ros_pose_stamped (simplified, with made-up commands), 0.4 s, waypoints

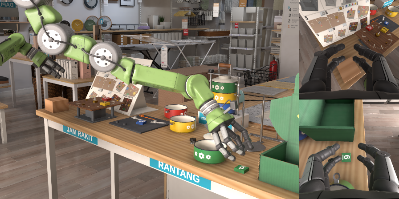R 303 -840 69, -11 -70 -71, -99 16 0, 45, tips 18 -30 147, 18 30 146, -18 30 146, -18 -30 146. L 562 203 196, 53 -58 -62, -74 -67 0, 21, tips 18 18 147, 18 -18 147, -18 -18 147, -18 18 147. Base. Camera -721 -1165 462, 82 53 -22, 54 -84 0
right_pose: {position: {x: 0.3032, y: -0.8403, z: 0.0690}, orientation: {x: 0.600, y: -0.703, z: 0.248, w: 0.290}}
right_gripper: {position: 0.0446}
right_thumb: {thumb_x: 0.0184, thumb_y: -0.0303, thumb_z: 0.1466}
right_index: {index_x: 0.0184, index_y: 0.0302, index_z: 0.1464}
right_middle: {middle_x: -0.0184, middle_y: 0.0300, middle_z: 0.1465}
right_ring: {ring_x: -0.0184, ring_y: -0.0301, ring_z: 0.1463}
left_pose: {position: {x: 0.5617, y: 0.2030, z: 0.1956}, orientation: {x: 0.822, y: -0.365, z: 0.398, w: 0.178}}
left_gripper: {position: 0.0207}
left_thumb: {thumb_x: 0.0185, thumb_y: 0.0184, thumb_z: 0.1467}
left_index: {index_x: 0.0184, index_y: -0.0183, index_z: 0.1465}
left_middle: {middle_x: -0.0184, middle_y: -0.0181, middle_z: 0.1467}
left_ring: {ring_x: -0.0184, ring_y: 0.0179, ring_z: 0.1465}
base: {forward: 0.0000, left: 0.0000, turn_left: 0.000}

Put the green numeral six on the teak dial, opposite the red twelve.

right_pose: {position: {x: 0.2999, y: -0.8400, z: 0.0709}, orientation: {x: 0.599, y: -0.704, z: 0.249, w: 0.289}}
right_gripper: {position: 0.0450}
right_thumb: {thumb_x: 0.0184, thumb_y: -0.0305, thumb_z: 0.1466}
right_index: {index_x: 0.0184, index_y: 0.0301, index_z: 0.1465}
right_middle: {middle_x: -0.0184, middle_y: 0.0304, middle_z: 0.1462}
right_ring: {ring_x: -0.0184, ring_y: -0.0303, ring_z: 0.1463}
left_pose: {position: {x: 0.5578, y: 0.2045, z: 0.1976}, orientation: {x: 0.821, y: -0.365, z: 0.400, w: 0.178}}
left_gripper: {position: 0.0212}
left_thumb: {thumb_x: 0.0185, thumb_y: 0.0180, thumb_z: 0.1460}
left_index: {index_x: 0.0184, index_y: -0.0188, index_z: 0.1460}
left_middle: {middle_x: -0.0184, middle_y: -0.0185, middle_z: 0.1462}
left_ring: {ring_x: -0.0184, ring_y: 0.0177, ring_z: 0.1461}
base: {forward: 0.0191, left: -0.0107, turn_left: -0.002}
